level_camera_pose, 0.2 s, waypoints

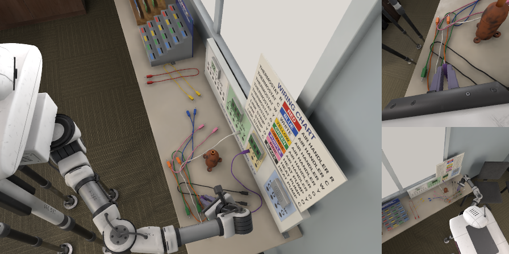R 54 1015 297, -45 73 51, 75 1 66, 11. Base. Camera 1850, 0 85 53, 100 0 0
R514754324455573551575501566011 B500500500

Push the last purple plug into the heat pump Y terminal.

R514743323463578551581501558000
